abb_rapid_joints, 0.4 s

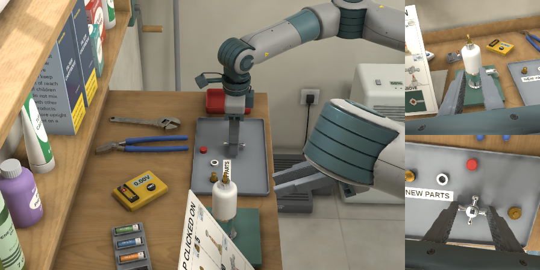R joints 90 35 -93 81 -90 87 -140, 700 -239 871, 0 -1 -100, 11 -99 1, 57. L joints 113 6 -117 137 46 -108 142, 566 43 1010, 90 14 -42, 16 -99 0, 26. Torso joints 637. Base. Camera 554 853 1775, 16 -76 -62, -98 -20 -1
T_ROB_R: MoveAbsJ [90.1,34.9,-93.2,81.4,-89.8,87.0,-139.7], vmax, fine, tool0;
T_ROB_R: g_MoveTo 57.0;
T_ROB_L: MoveAbsJ [113.0,5.8,-117.1,137.4,46.4,-108.3,142.0], vmax, fine, tool0;
T_ROB_L: g_MoveTo 26.2;
Set_torso [636.8];
Set_base [0.0,0.0,0.0];

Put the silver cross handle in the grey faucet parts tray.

T_ROB_R: MoveAbsJ [89.2,34.7,-93.5,81.2,-90.4,86.1,-139.7], vmax, fine, tool0;
T_ROB_R: g_MoveTo 47.1;
Set_base [0.0,0.2,0.0];
